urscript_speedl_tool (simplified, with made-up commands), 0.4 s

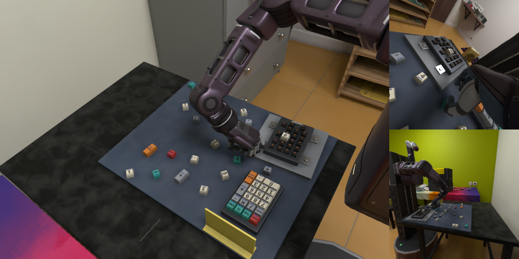R 94 621 501, 0 100 0, 97 0 -23, 16, tips 14 20 91, 14 59 92, 5 37 62, -8 34 55, -18 33 50. Base. Camera 665, -5 72 69, 100 6 0

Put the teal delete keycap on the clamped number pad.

speedl(in_tool([-0.032, -0.035, 0.037, -0.01, -0.01, -0.18]), a=5)
rq_move(205)
set_thumb([0.000, 0.000, 0.000])
set_index([0.000, 0.000, 0.000])
set_middle([0.000, 0.000, 0.000])
set_ring([0.000, 0.000, 0.000])
set_little([0.000, 0.000, 0.000])
set_base([0.000, 0.000, 0.000])
